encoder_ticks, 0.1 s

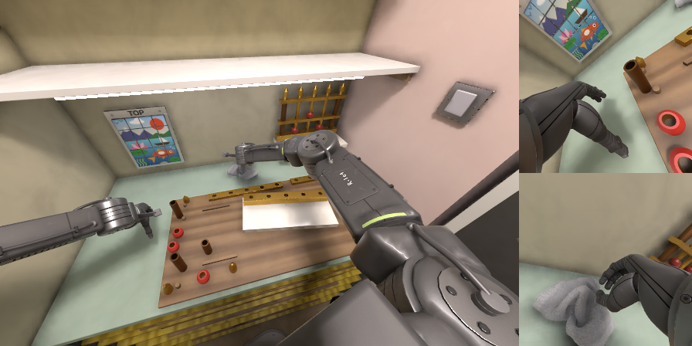R joints 88 26 -120 57 42 -49 113, 743 -279 85, 35 1 -94, 70 -66 26, 10, tips 14 30 100, 19 53 103, 5 52 102, -8 34 54, -18 33 48. L joints 98 35 -123 100 49 -51 88, 581 140 79, 0 0 -100, -100 0 0, 81, tips 13 11 103, 20 -89 104, 5 -90 105, -8 -34 56, -18 -33 50. Torso joints 735. Base. Camera 130 -38 592, 66 -34 -67, -46 -89 0
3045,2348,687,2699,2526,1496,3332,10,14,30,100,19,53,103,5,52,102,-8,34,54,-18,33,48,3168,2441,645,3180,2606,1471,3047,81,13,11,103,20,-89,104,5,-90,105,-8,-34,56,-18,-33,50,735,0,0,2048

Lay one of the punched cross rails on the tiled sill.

3113,2436,677,2882,2558,1465,3245,39,13,13,105,20,65,105,5,65,105,-8,34,56,-18,33,50,3168,2441,645,3180,2606,1471,3046,81,13,10,103,20,-89,104,5,-90,105,-8,-34,56,-18,-33,51,735,0,0,2048
